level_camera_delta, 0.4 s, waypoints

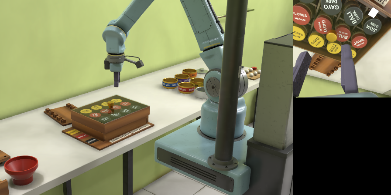R -108 497 1476, 0 100 1, -3 1 -100, 48. Base. Camera 1453, 1 35 94, 100 -1 0

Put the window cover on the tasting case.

R508490496499500500499 B500500500
